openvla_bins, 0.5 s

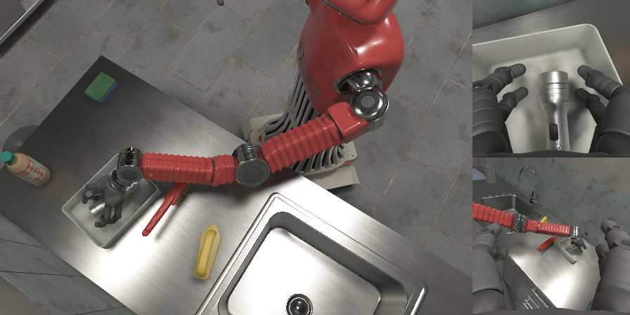R -103 -398 930, 3 100 -7, -94 0 -34, 126, tips 18 -74 147, 18 74 147, -18 74 147, -18 -74 147. L -423 161 1170, -59 59 55, -56 -79 26, 68, tips 18 42 146, 18 -41 146, -18 -42 146, -18 44 147. Camera 2107, 0 -32 -95

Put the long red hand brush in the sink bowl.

128 124 117 128 128 128 255 128 128 128 128 128 128 128 128 128 128 128 128 128 124 116 128 128 128 137 128 128 128 128 128 128 128 128 128 128 128 128
